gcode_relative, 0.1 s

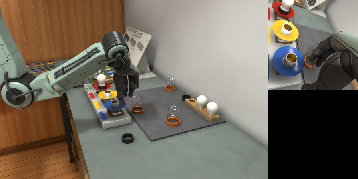R 517 60 127, 0 0 -100, 44 90 0, 55, tips 19 19 149, 30 93 150, 8 93 150, -13 49 80. Base. Camera 419 -762 512, 15 91 -39, 98 -17 -3

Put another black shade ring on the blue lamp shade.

G91 G1 X-1.2 Y-21.3 Z-11.2 A-0.1 B-0.1 C-0.4 S55.6
